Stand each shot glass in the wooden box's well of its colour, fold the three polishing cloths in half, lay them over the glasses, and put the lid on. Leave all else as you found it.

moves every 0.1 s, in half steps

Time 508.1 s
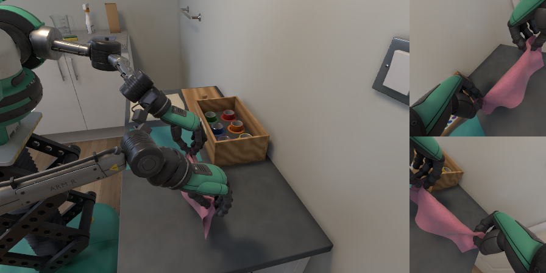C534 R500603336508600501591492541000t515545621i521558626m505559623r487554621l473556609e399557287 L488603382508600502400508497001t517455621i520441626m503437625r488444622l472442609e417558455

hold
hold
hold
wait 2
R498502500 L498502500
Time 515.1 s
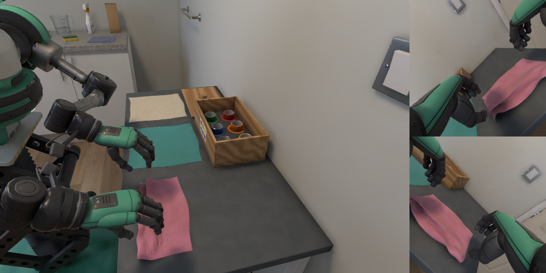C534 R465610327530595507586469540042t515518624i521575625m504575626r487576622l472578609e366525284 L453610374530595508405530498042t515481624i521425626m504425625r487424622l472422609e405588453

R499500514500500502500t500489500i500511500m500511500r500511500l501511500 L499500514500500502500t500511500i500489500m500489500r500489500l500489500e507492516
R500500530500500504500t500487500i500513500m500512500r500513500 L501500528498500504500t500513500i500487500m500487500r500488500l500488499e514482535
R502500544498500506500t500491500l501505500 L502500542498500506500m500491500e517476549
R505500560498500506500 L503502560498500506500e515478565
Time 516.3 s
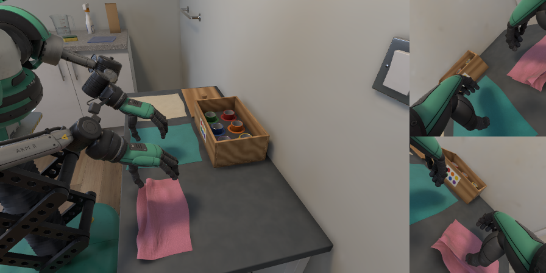C534 R467612367516599503590484540069t515505624i521589626m504588626r487589622l472591609e392545284 L455611413515599503401515499069t515495624i521411626m504411625r487411622l472409608e401584491

R504502580499502510500 L504504580499502510500e457502564
R504502582497502510500 L502504580500500508500
R504504582498500508500 L504502582498500508500
R504504582498500508500 L504504582497500510500
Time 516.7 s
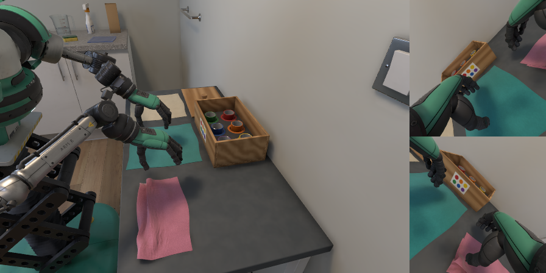C534 R467612384509600502592491539069t515505624i521589626m504588626r487589622l472591609e403574294 L455612430509600502400509500069t515495624i521411626m504411625r487411622l472409608e391583505

R504502582498500508500 L504502580499502510500
R502502582498502508500 L504502580500502508500
R502502580498502508500 L504502578498500508500e457474550
R502504572498500506500 L502506570498500508500
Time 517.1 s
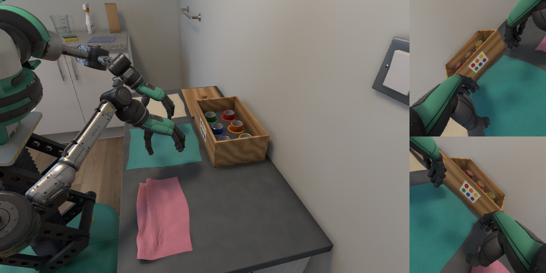C534 R468613401503600500592497538069t515505624i521589626m504588626r487589622l472591609e414588312 L456613447503600500400503500069t515495624i521411626m504411625r487411622l472409608e382579516

R503508560500500506500 L503508558500500506500
R502512540 L502514540500500504500
R501518522500500502500 L501518522
R499524510 L499524510500500502500
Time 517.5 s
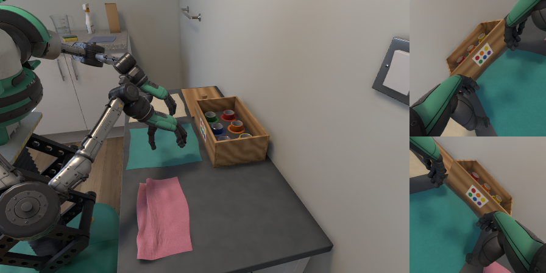C534 R468616409500600499592500538069t515505624i521589626m504588626r487589622l472591609e418592321 L456616454500600500400500501069t515495624i521411626m504411625r487411622l472409608e377577520

R500528506 L500528506
R500530502 L500532502
R500532500 L500532500
R498528500 L500524500
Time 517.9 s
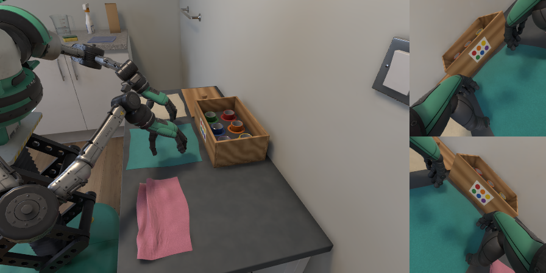C534 R468623409500600500592500538069t515505624i521589626m504588626r487589622l472591609e417593321 L456623455500600500400500501069t515495624i521411626m504411625r487411622l472409608e375579520

R500518500 L498518500
R500508500
hold
hold
R498500498 L500500498
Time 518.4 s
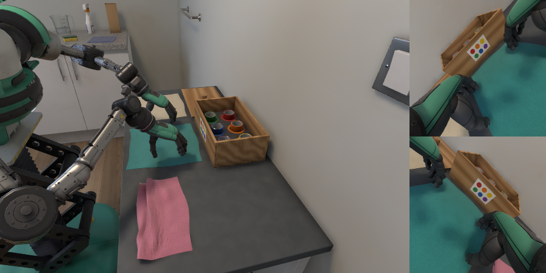C534 R468624409500600500592500538069t515505624i521589626m504588626r487589622l472591609e416594321 L456624455500600500400500501069t515495624i521411626m504411625r487411622l472409608e375580520

R496502498 L500502496
R494506498 L500506496
R494508496 L502510494500502500500
R492512494500502502500 L502512492
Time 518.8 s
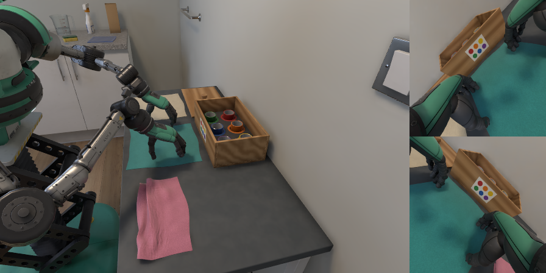C534 R467626408500600500592500538069t515505624i521589626m504588626r487589622l472591609e415594320 L456626454500600500400500501069t515495624i521411626m504411625r487411622l472409608e375580519

R490512493 L502512492
R492512496 L500508492
R494508496 L500506494
R496506498 L500506498
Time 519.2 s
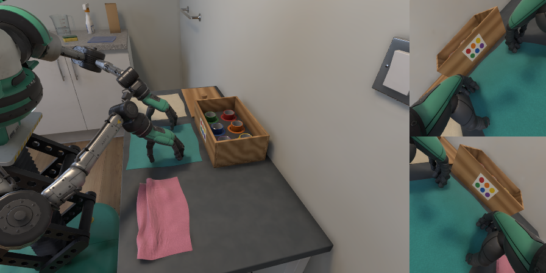C534 R466628407499600500593501537069t515505624i521589626m504588626r487589622l472591609e414595319 L456628452500600500400500502069t515495624i521411626m504411625r487411622l472409608e376582518

R498506500 L500506500
R500506500 L500506500
R500506500 L500506500
R498506500m500501500 L500506500
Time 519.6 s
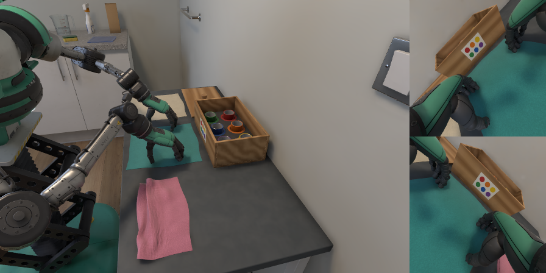C534 R466629407500600500593500537068t515505624i521589626m504588625r487589622l472591609e413595319 L456629452500600500400500502069t515495624i521411626m504411625r487411622l472409608e376582518

R498508500 L500504500
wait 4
Rm500502501 L502502500
hold
hold
hold
R500504500 L500502500
hold
Rm499502501 L500504500
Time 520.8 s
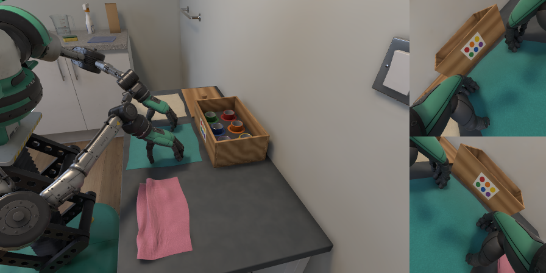C534 R465629408500600500593500538069t515505624i521589626m504588625r487589622l472591609e413595319 L456630452500600500400500501069t515495624i521411626m504411625r487411622l472409608e375582518

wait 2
Rt500506500i500495500m500495500r500495500l500495500 Lt500493500i500504499m500506500r500505500l500508501
Rt500512500i500490500m500489500r500489500l500489500 Lt500487500i500510499m500511500r500511500l500514501
Rt500512500i500489500m500488500r500488500l500488500 Lt500486500i500511500m500512500r500512500l500513500
Rt500511500i500489500m500499500r500489500l500495500 Lt500487500i500511500m500512500r500510500l500504500
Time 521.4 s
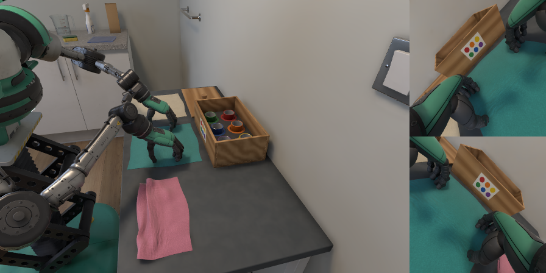C534 R466629408500600500593500538053t515514624i521580626m504584626r487580622l473580609e413595319 L457630452500600500400500502056t514489624i521420625m504418625r487421622l472422609e375582518

Ri500497500m500497500r500497500l500499500 Lt501501500i500505500m500505500l500502500
Rt501515498i500493499m501494499r500498500l500499500 Li500504500m500505500
Rt502522495i500488498m501490499r500499500l500497500 Lt501497500i500501500m500501500r500503500l500504500
Rt502520495i500487498m500490499r500497500l500496500 Lt501487499i500505499m500503499
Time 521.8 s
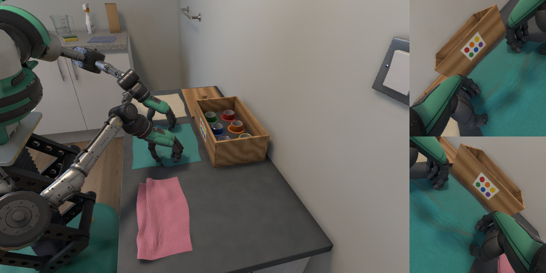C534 R466629408500600500593500538033t516529623i521575625m504579625r487575622l473578609e413595319 L457630452500600500400500502049t514488624i521426625m504423625r487426622l472424609e376582518

Rt501513496i499488498m500491499r500494500l500494500 Lt502477497i500509499m500506499r500503500l500503500
Rt500503500r500493500l500493500 Lt502474495i500511498m500507498r500502500
Rt499496502i500497500m500495500r500493500l500494500 Lt502477495i500510498m500508499r500504500l501504500
Rt499493503i500500501l500495500 L502502500t501491498i500507499m500507500r500507500l501507500
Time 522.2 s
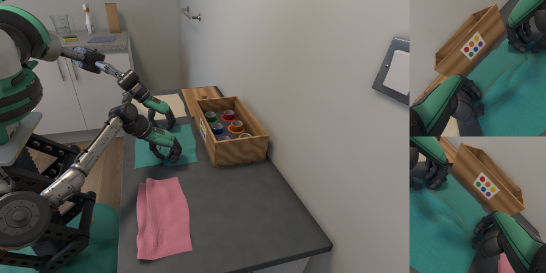C534 R466629408500600500593500538014t517539620i520564624m504572624r487568622l472570609e413595319 L457630452500600500400500502016t516464620i521437623m504429624r487430622l472428609e375582518

Rt499493503r500497500 Lt500502502i500502501l500507500
R498502498t499494502i500502501r500497500l500497500 Lt499507503r500506500l500506500
Lt499507502m500504500r500505500l500504500
Rr500498500l500498500 Lm500504500r500504500l500504500
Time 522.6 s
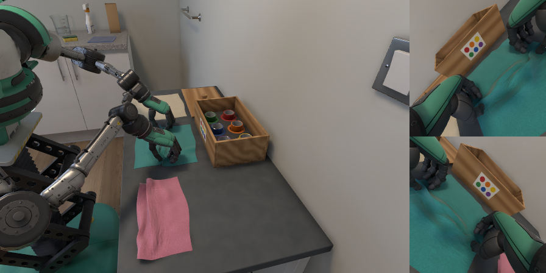C534 R465629408500600500593500538020t515532623i521565625m504570624r487564622l472566609e413595319 L457630452500600500400500502017t516467622i521439624m504432625r487438622l472436609e376582518

Rt500497501m500499501 Lt500503501r500503500
Lt500503501i500499501m500503500
Rt500497501 Lt500503501
Rr500499500l500499500 Ll500501500
Lt500502501m500503500r500501500
Rt500504499i500498500m500498500 Lt500496499i500503499m500505499
Rt501512497i500494499m500496499 Lt501487497i500507498m500507499l500501500
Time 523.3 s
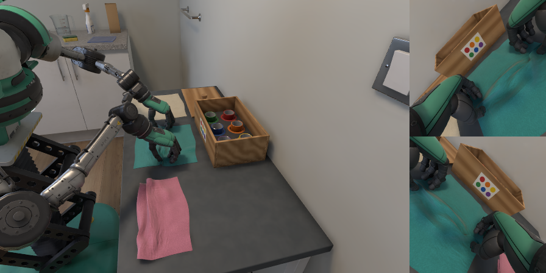C534 R466629408500600500593500538021t515531624i521565625m504569625r487562622l472564609e413595319 L457630452500600500400500502021t515471624i521439625m504433625r487441622l472439609e376582518

R498506500t502519493i500490497m500493498 L498506500t502479493i500511496m500509497r500501500
Rt502517494i500489497m500493498r500499500l500499500 Lm500508498l500501500
Rt501511496m500495499r500498500l500498500 Lt501489496i499506498m500507498r500502500l500502500
Rm500496500
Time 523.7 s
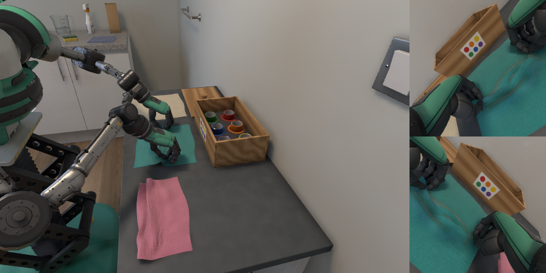C534 R465629408500600500593500538000t517547618i521557623m504564624r487562622l472564609e413595319 L457630452500600500400500502001t517458620i521444623m504441623r488442622l472440609e376583517

Ri500494499m500496500r500498500l500498500 Lt501491497i499508498m500503500r500503500l501502500
Rt500505498m500496499r500498500l500498500 Lt501490497l501502500
Rt500506498i499493498m500495499r500497500l500497500 Li500509497m500504499r500502500l500502500
Rt501507498i499493497m500496499r500497500 Lt501488496i500510497r500502500l500503500
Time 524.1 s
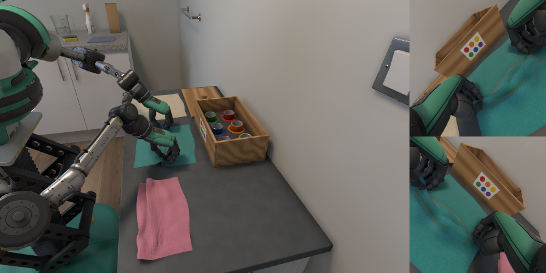C534 R465629408500600500593500537000t516548619i521557624m504559623r487559622l472561609e413595319 L457630452500600500400500502000t516458621i521444624m504443624r488445622l473443609e376582517

R500498500i499492497l501498500 Lm501505499r500502500
R500490498500498500500t501507497m500498500r500498500l501498500 Li499511497
R500482500t501507497i500491497 Lt501487495i499511496r500502500l500502500
R500480500l500498500e508490498 Li499512496m500505499
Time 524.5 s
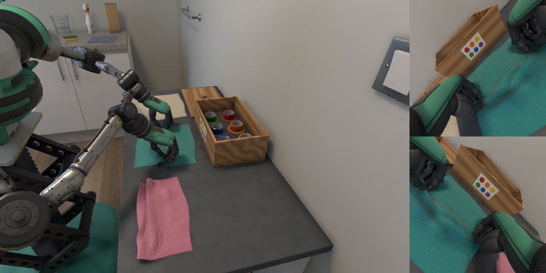C534 R465628407500600500592501538000t516549619i521557624m504557623r487556622l473558609e413595319 L457630452500600500400500502000t516459622i521445625m504444624r487447622l472445609e376582518

R500484502t501507497i500490497m500499500r500499500e508490498 Lr500502500l500502500
R502490500t499490505i500501501m500501502r500496500l500497500 Lt501486494
Rt499492505i500499501m500499502r500494500l500495500 Lt501485494i499513495m500505498r500502500l500501500
R500498500t499494504i500497501m500498502r500496500l500496500 Ll500501500
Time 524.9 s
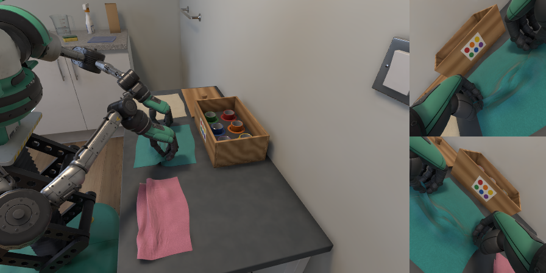C534 R465625407500600500592500538000t515543623i521557625m504557625r487553622l472555609e414593318 L457630452500600500400500502000t516459622i521445625m504445624r487449622l472447609e376582517

R500498500t500501501m500496500l500498500
Ri500495500m500495500
Rt501505499i500497499m500499500
Rt502513495i499492497m500497499
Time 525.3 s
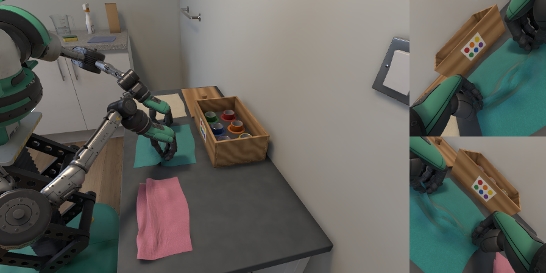C534 R465625407500600500592500538000t515542624i521553626m504552625r487551622l472553609e415593319 L457630452500600500400500502000t516459622i520445625m504445624r487450622l472448609e376582517

Rt503522491i499488495m500495497 L500500500500500500500
Rt503522490i499487495
Rt503520491
Lm501505498
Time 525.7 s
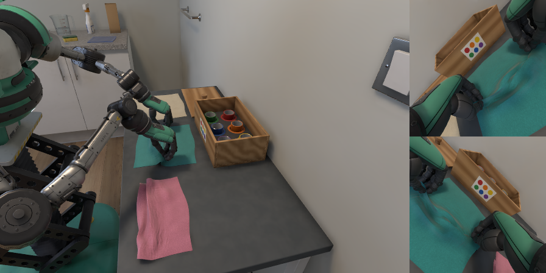C534 R465625407500600500592500538000t514548623i523553626m504552625r487551622l472553609e415593319 L457630452500600500400500502000t516459622i520445625m504446624r487450622l472448609e376582517

Rt503517492i498488495m501495498
Rt502516492i498489495m501496498r500501500
Rt501502498i499499499m500506501r499510502l498509502
Rt499474503i499521503m499521503r499525502l498522503
Rt499455502i499539501m500532501r499535500l499534500
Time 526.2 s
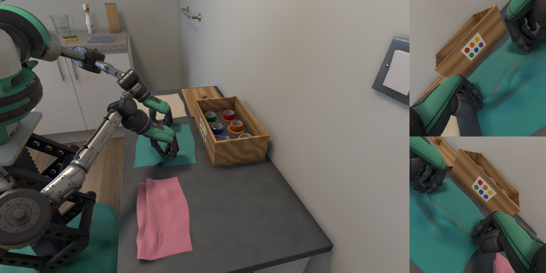C534 R465625407500600500592500538012t514537624i523563627m504564627r486567624l470568612e415593319 L457630452500600500400500502000t516459622i520445625m505446624r487450622l472448609e376582517

Rt500459501i500534500m500532499r501527498l501525498
Rt500474499i498519498l501514497
Ri499506498m500509499r501508499l502509497
Rt500497500i499502499
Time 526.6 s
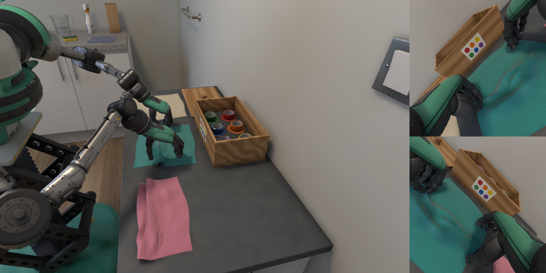C534 R465625407500600500592500538073t514502624i522590626m504590625r487590622l472590609e415593319 L457630452500600500400500502000t516459622i520445625m505446624r487450622l472448609e376582517

hold
Rt501501500i499500500
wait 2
Rt500504500i500497500m500496500r500496500l500496501
R500502500
R498506500i500497500
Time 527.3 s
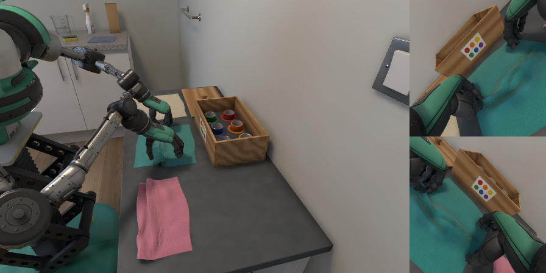C534 R465625407500600500592500538068t515505624i521589626m504588625r487589622l473590609e415593318 L457630452500600500400500502000t516459622i520445625m505446624r487450622l472448609e376582517

R498510498500500498500t500504500i500499500m500499500
R498512498t501509500i500497500m500498500
R498512498t500501500i500501500m500499500
R498512498t500498500i500499500
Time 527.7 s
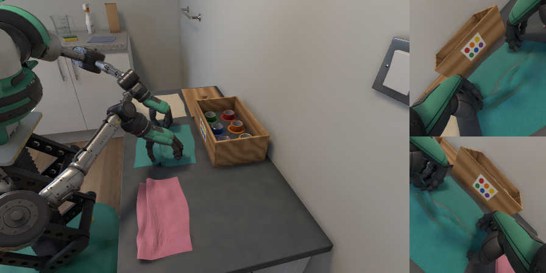C534 R465628407500600500592500538059t515512624i521586626m504586625r487588622l472589609e413594318 L457630452500600500400500502000t516459622i520445625m505446624r487450622l472448609e376582517

R498510498500500498500m500501500
R498508498
hold
Rt500498500
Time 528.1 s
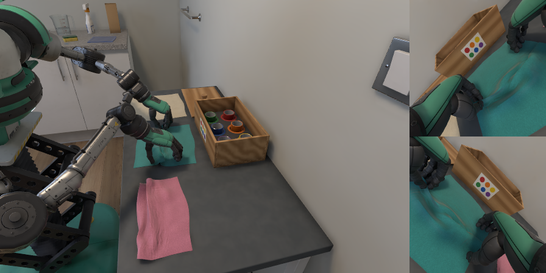C534 R465629407501600500592499538063t515509624i521586626m504587625r487588622l472589609e413594317 L457630452500600500400500502000t516459622i520445625m505446624r487450622l472448609e376582517

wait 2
Rt500505500i500496500m500494500r500495500l500493500
Rt500511500i500490500m500489500r500489500l500488500
Rt500512500i500489500m500488500r500489500l500488500
Rt500507500i500489500m500488500r500488500l500488500
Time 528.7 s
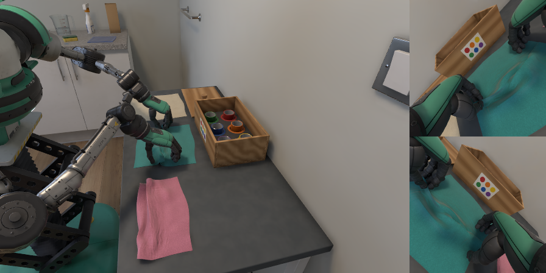C534 R464629407501600500592499538051t515512625i521578626m504577626r487578622l472578609e413594317 L457630452500600500400500502000t516459622i520445625m505446624r487450622l472448609e376582517

R502504500t501500500i500495500m500496500r500493500l500496500
Rt501510499i500495499m500498499r500494499l500497500
Rt501520497i500492498m500497499r500496500l500498500
Rt502527495i500489497m500495498
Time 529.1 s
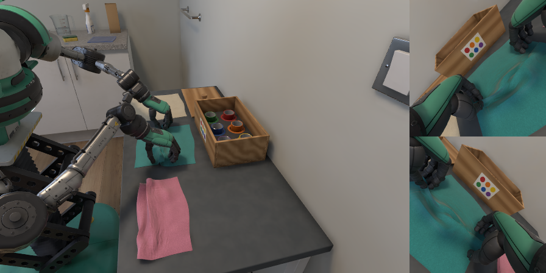C534 R464629407501600500592499538040t515516624i521570625m504572625r487570622l472572609e413594317 L457630452500600500400500502000t516459622i520445625m505446624r487450622l472448609e376582517

Rt502525495i500490498m500494499r500496500l500496500
Rt501516496i500491498m500493499r500494500l500494500
Rt499491503i500505502m500499501r500500499l501500500
Rt499493503i500504502r500497500l500497500
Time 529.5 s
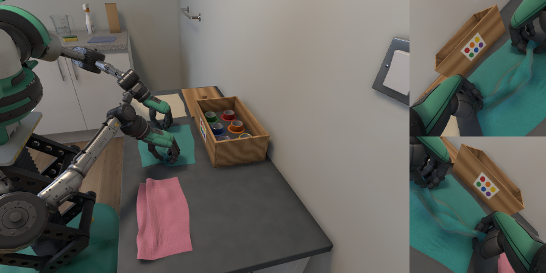C534 R465629407501600500592499538009t516538620i521560623m504565624r487565622l472567609e413594317 L457630452500600500400500502000t516459622i520445625m505446624r487450622l472448609e376582517

Rt500501501i500500501m500499500r500497500l500497500
hold
Rt500503500i500498500m500499500r500497500l500497500
Rt499498501m500499500r500497500l500497500
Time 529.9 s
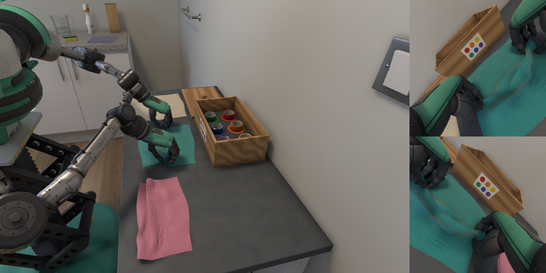C534 R465629407501600500592499538010t516538622i521562624m504565624r487562622l472564609e413594317 L457630452500600500400500502000t516459622i520445625m505446624r487450622l472448609e376582517

Rt499496501
Rt499496501
Rt500496502i500501501m500500501r500499500
Rt500496502
Rr500499500l500499500
Ri500499500m500499500r500498500l500498500
hold
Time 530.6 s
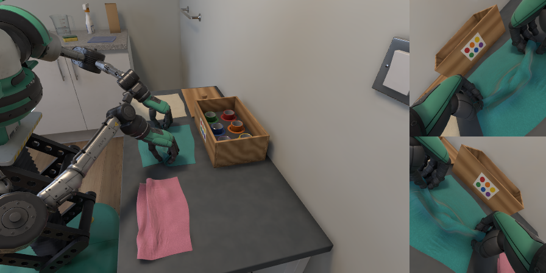C534 R465629407501600500592499538012t516535623i521561625m504564625r487558622l472560609e413594317 L457630452500600500400500502000t516459622i520445625m505446624r487450622l472448609e376582517

Rt500502500i500497500m500497500
Rt501509497i500494498m500496499r500499500
Rt502517493i499489496m500494498r500499500l500499500
Rt502518493i499489496m500494498r500498500l500498500
hold
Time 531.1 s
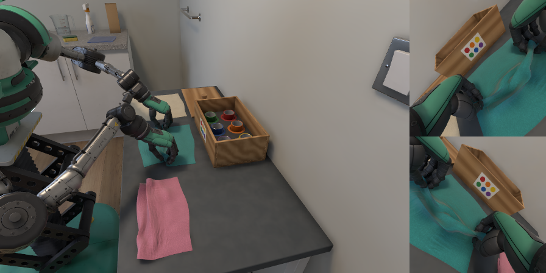C534 R465629407501600500592499538001t516541621i520556624m504559624r487557622l472559609e413594317 L457630452500600500400500502000t516459622i520445625m505446624r487450622l472448609e376582517

hold
Ri500491497r500499500
Rt501514494m501497499r500499500l500499500
hold
Ri500490497m500496499r500499500
Rl501499500 Lt501484494
R500502500t501515494
Rr500499500l500499500 Ll500501500
Rt501516494i499490497m501496499l500499500 Li500514495m500505498r500501500
Rr500499500
Ri499489496r500499500l500499500 Lt501484493
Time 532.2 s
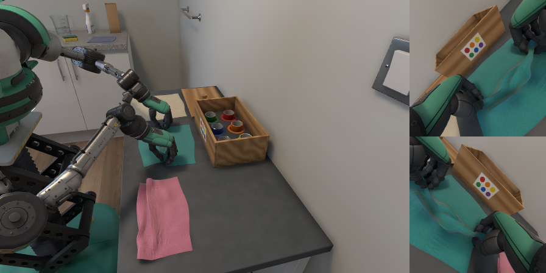C534 R465629407501600500592499538000t516541622i521556625m504557624r487554622l472556609e413594317 L457630452500600500400500502000t516458622i521445626m504446625r487451622l472449609e376582517

Rt501517493i499488496m500495498r500499500l500499500 Li499514495m500506498l500501500
Rr500499500l500499500
R500500500r500499500l500499500 L500498500t501483493r500501500
R500496500 L500494500500498500500i498514495
R500490500500498500500t501518492r500499500l500499500 L500488502i497514494m500506497
R500484500m500495498 L500482500500496500500t502482492r500501499l501501500
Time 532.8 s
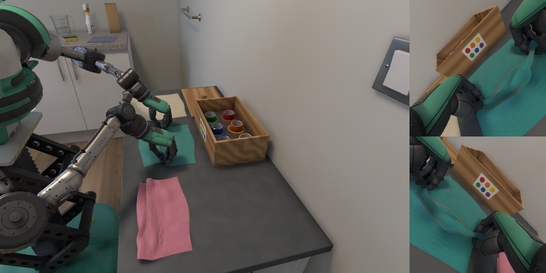C534 R465628407501600500592499539000t516541623i521556625m504556624r487552622l472554609e413594317 L457629452500600500400500501000t516459623i522446626m504447625r487452622l472450609e376582518

R502482500500498500500 L502480500500496500500i498515494
R502482500500496500500 L502480500500496500500m501505498
R504480500 L502480500
R506478500 L504480500500498498500
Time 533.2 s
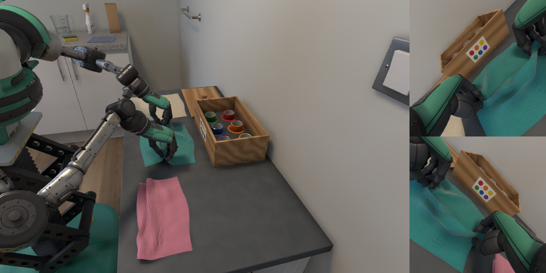C534 R465625407501600500591499541000t516541623i521556625m504556624r487551622l472553609e414593317 L457624452500600500400500498000t516459623i523447626m504448625r487453621l473451609e377581517

R510476503 L508478502
R516474505500498498500 L512472503
R522470505 L518468505502500498500
R522470503502500496500 L520466505502500496500
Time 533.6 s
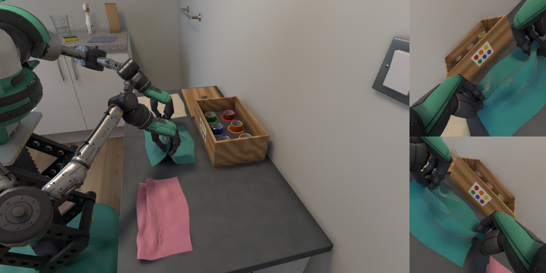C534 R468620408502600500591498541000t516541623i521556625m504556624r487551622l472553609e416592319 L459620453502600500400502497000t516459623i523447626m504448625r487453621l473451609e379580517

R524468503 L520464505500500496500
R524466503500500496500 L520462507500500496500
R524466505500500496500 L520464507500500496500
R524466505 L520464507
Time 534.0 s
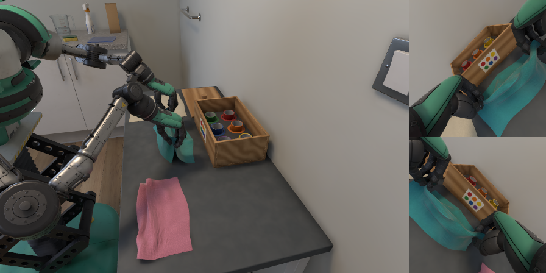C534 R473612408505600501591495541000t516541623i521556625m504556624r487551622l472553609e420590321 L464611454505600501400505498000t516459623i523447626m504448625r487453621l473451609e381578517

R524466505502500496500 L520464505500500496500
R522466503 L520464505502500496500
R520470503500500496500 L518466505e514482499
R520474503 L516470505500500498500
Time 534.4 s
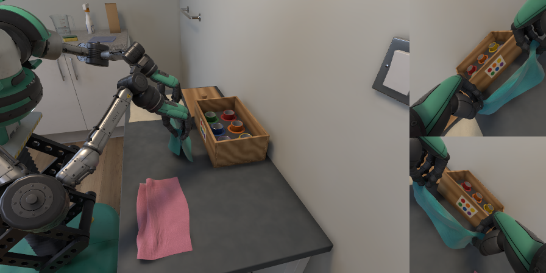C534 R478606409507600502591493541000t516541623i521556625m504556624r487551622l472553609e423588323 L468605455507600502400507498000t516459623i523447626m504448625r487453621l473451609e384575516

R516478503500500498500 L514474505500500496500
R510484503500500498500 L510482505
R508488500 L508486502
L504492500
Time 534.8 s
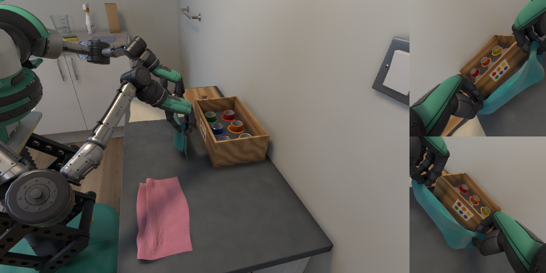C534 R481602410508600502591492541000t516541623i521556625m504556624r487551622l472553609e424587325 L471600456508600502400508498000t516459623i523447626m504448625r487453621l473451609e385573516

R502496500
hold
hold
hold
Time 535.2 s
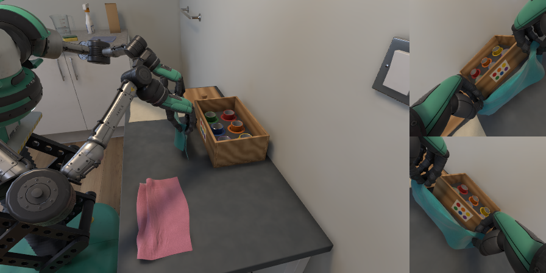C534 R481602410508600502591492541000t516541623i521556625m504556624r487551622l472553609e424587325 L471600456508600502400508498000t516459623i523447626m504448625r487453621l473451609e386573516

hold
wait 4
R498502500 L498502500
R496504500500500498500 L496504500500500498500
R494508498502500496500 L494510500500500496500
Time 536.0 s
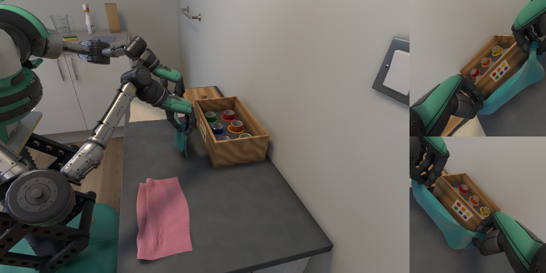C534 R481602410509600502591491541000t516541623i521556625m504556624r487551622l472553609e424587325 L471600456509600502400509498000t516459623i523447626m504448625r487453621l473451609e385573516

R490512497502500496500 L492514498502500496500
R486518495502500494500 L488518497502500494500
R482520495500498492500 L484522497502500494500
R480520495500500492500e485504477 L478522495502500492500
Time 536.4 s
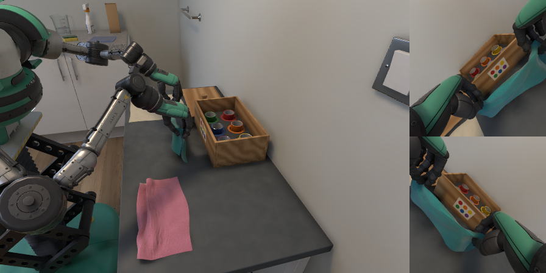C534 R479606409513599503590487541000t516541623i521556625m504556624r487551622l472553609e421589322 L469604456512599503401513498000t516459623i523447626m504448625r487453621l473451609e382575517

R476516497502500492500 L476518493502500492500
R474514495502500492500 L474518495500500492500
R472514493502500492500 L474516495500500492500
R472514493502500492500 L470516494502500492500
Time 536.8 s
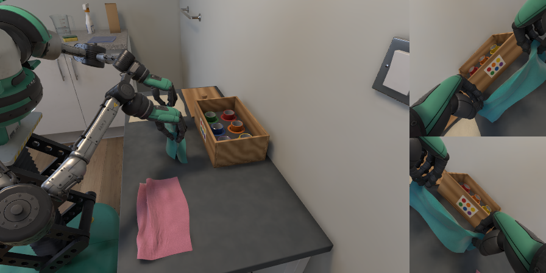C534 R474609408519598505589481541000t516541623i521556625m504556624r487551622l472553609e417590317 L464608455518598504402519498000t516459623i523447626m504448625r487453621l473451609e378578519

R472514495502500492500 L470514492502500492500
R472514495500500492500 L472514493502500492500
R472516495500500492500 L474516493502500492500
R474518493500500492500 L474518493503500490500e482504507
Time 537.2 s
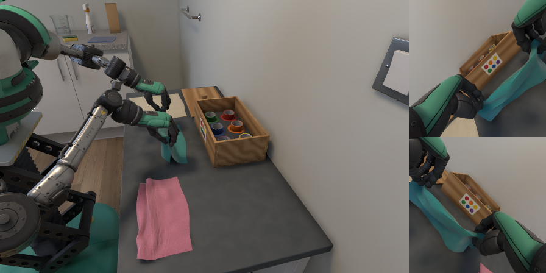C534 R468612407525597506588475541000t516541623i521556625m504556624r487551622l472553609e413591313 L458611453524597506403525498000t516459623i523447626m504448625r487453621l473451609e373580520

R474518493502500492500 L474520495502500492500
R474516495502500492500 L474520495502500492500
R474518495502500492500 L474520495502500492500
R474518495502498492500 L474520495502500492500
